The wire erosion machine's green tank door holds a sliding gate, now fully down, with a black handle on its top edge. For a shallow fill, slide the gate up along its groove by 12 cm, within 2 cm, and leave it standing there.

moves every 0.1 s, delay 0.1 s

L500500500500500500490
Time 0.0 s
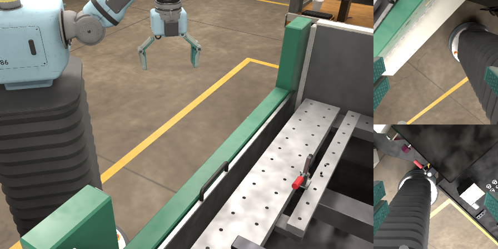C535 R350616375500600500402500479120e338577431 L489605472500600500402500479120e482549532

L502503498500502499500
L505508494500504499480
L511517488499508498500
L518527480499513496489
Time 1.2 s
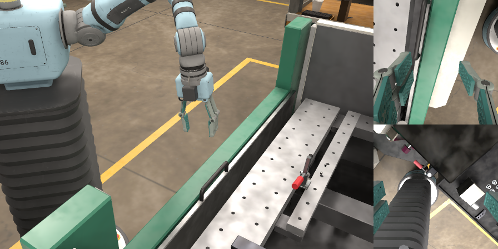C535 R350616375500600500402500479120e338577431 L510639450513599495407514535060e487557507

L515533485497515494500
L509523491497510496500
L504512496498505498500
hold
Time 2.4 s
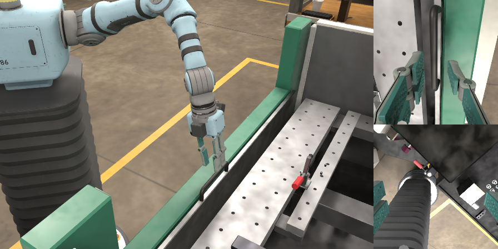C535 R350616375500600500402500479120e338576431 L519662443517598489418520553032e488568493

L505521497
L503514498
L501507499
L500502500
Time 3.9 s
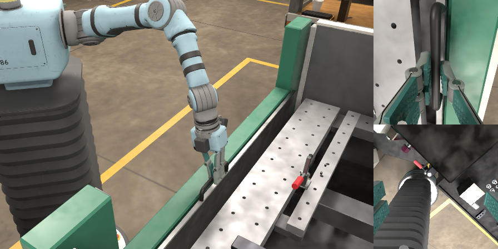C535 R350616375500600500402500479120e338577431 L521670441517598489418520553011e487574487

L500487500
L500474500
L500464500
L500458500
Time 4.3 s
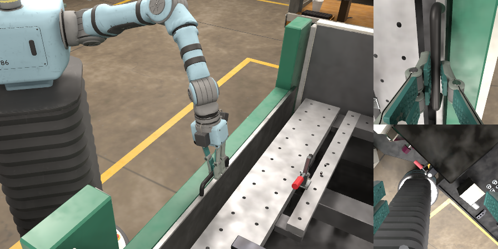C535 R351616375500600500402500479120e338577431 L521666441517598489418520553011e488571489

L500457500
L500459500
L500462500
L500471500
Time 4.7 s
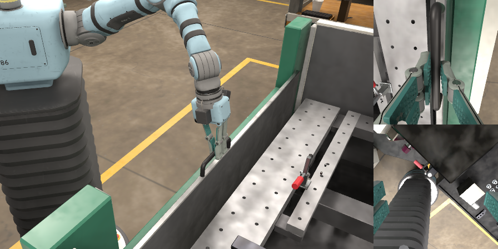C535 R351616375500600500402500479120e338577431 L521649441516598489418520553011e487563495

L500480500
L500489500
hold
hold
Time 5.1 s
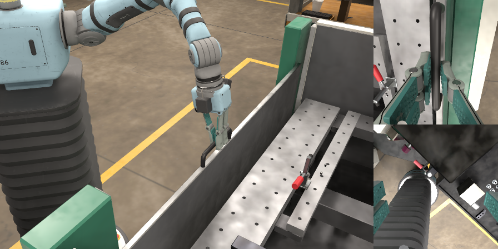C535 R351616375500600500402500479120e338577431 L521641441516598489418520553011e486560497

hold
L499499501500500500500
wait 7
L499499500500500500523
hold
hold
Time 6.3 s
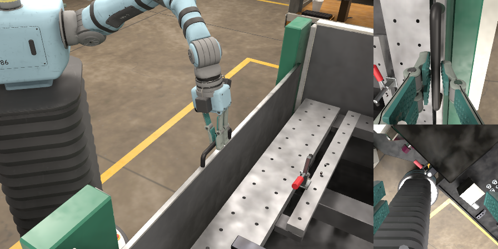C535 R350616375500600500402500479120e338577431 L521640441517598489418520553021e486560497

L500500501
L500498501500500500521
L499491501500500499500
L498483502500500499533
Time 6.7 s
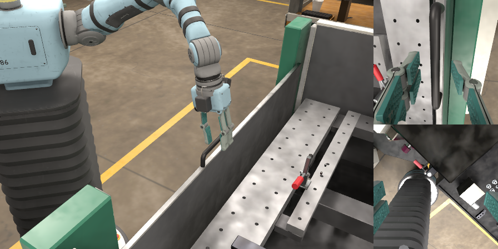C535 R350616375500600500402500479120e338577431 L520640442517598489418520553050e486560497

L494474504
L490468506500500500526
L488467508
L487470509
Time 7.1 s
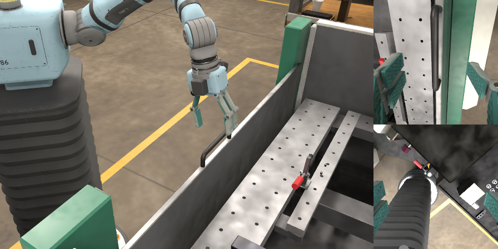C535 R350616375500600500402500479120e338577431 L518628443518598488418522553089e484555502

L488478508
L490487506
L495495503
hold
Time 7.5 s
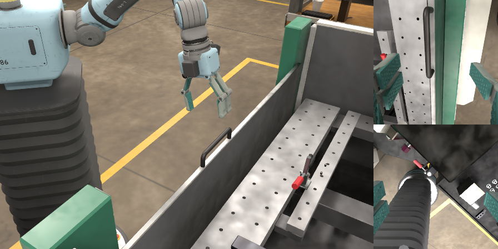C535 R350616375500600500402500479120e338577431 L513620446518598488418522553090e482550508

L500500500
hold
hold
hold
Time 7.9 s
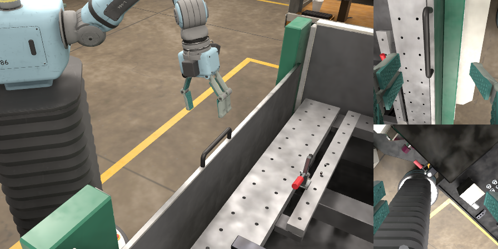C535 R350616375500600500402500479120e338577431 L513620446518598489418521553090e482550508

hold
hold
hold
hold
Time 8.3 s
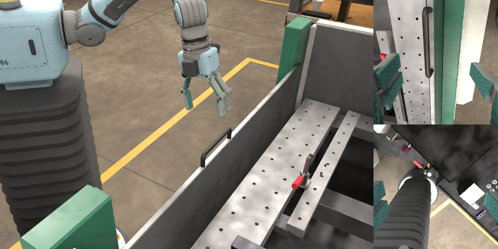C535 R350616375500600500402500479120e338577431 L513619446518598489418521553090e482550508

hold
hold
hold
hold
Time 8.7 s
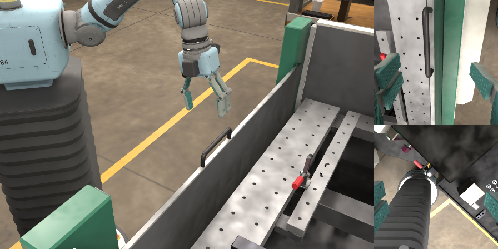C535 R350616375500600500402500479120e338577431 L513619446518598489418521553090e482550508

done
